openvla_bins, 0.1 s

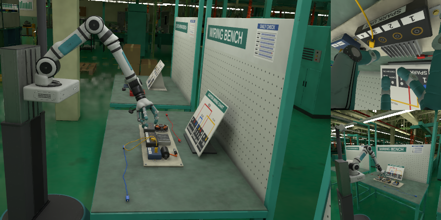R -81 74 1888, 40 90 -17, 91 -36 22, 44, tips 0 -30 147, 113 -37 129, 18 24 147, -18 24 146, -113 -37 129. Base. Camera 1531, 6 -96 -27

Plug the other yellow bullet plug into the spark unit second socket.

127 128 125 118 109 132 71 128 128 128 128 128 128 128 128 128 128 128 128 128 128 128 128 128 128
